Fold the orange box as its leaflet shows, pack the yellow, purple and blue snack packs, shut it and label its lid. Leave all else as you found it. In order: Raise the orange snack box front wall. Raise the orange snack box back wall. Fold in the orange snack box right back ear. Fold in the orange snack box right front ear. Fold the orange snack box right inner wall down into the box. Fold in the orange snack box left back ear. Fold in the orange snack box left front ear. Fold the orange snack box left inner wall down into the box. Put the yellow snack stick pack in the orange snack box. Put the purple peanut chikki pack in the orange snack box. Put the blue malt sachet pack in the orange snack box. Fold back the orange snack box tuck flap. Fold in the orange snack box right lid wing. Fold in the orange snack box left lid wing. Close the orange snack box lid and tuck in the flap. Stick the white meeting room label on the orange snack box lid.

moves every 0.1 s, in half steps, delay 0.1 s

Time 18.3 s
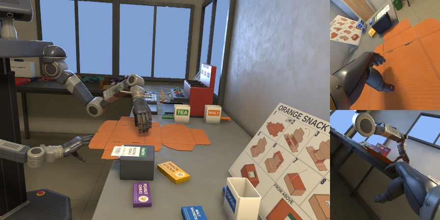C515 R415630523562559551545419538088t515496624i521598626m504598625r488599622l472599605e298613488 L474599531504600500465502594081t515501624i521405625m504405625r488405622l472404606e408590584

hold
hold
R499498498 L498498501
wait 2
R498498501
hold
L498508501
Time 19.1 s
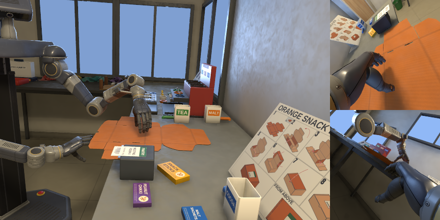C515 R415629523562559551545419538088t515496624i521598626m504598625r488599622l472599605e298613488 L474599531504600500465502594081t515501624i521405625m504405625r488405622l472404606e408590584

L498524501
R499494503 L498536501
R501486504 L498538501
R502478508 L498528501
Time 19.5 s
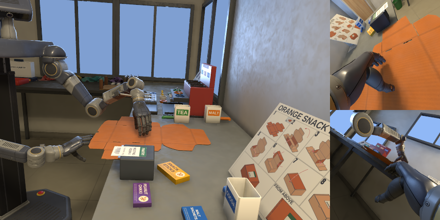C515 R415629523562559551545419538088t515496624i521598626m504598625r488599622l472599605e298613488 L474604531504600500465501594081t515501624i521405625m504405625r488405622l472404606e406592584

R505468509 L496518501
R506462511 L499518503
R505456509497500499500r500501500
R506450506496500501500r500503499
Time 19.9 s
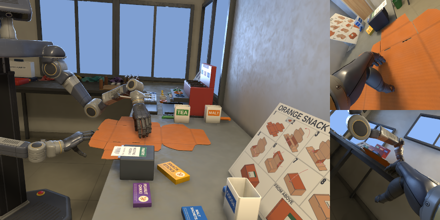C515 R416623525563559551545419538088t515496624i521598626m504598625r488597622l472599605e298613488 L474605531505600500465501594082t515502624i521405625m504405625r488405622l472404606e406592584

R509444503494502502500
R513444502492502502500r500505499 Lt500498500
R521446502492502502500r499506499 Lm499499500
R530450501492502502500r499506499 Lt501497501
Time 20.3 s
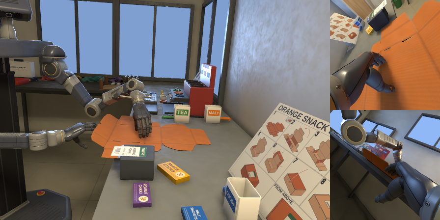C515 R418612525562562548547421541088t515495624i521598626m504598625r488596622l472598606e300613488 L474605531504600501465500594082t515503624i521405625m504405625r488405622l472404606e406592584

R537454503493502504500r499506498
R544460505492504509500l500505498
R549466503490506516500l499506497 Lt501497501
R555478501489506518500 Lt501497501m501501501
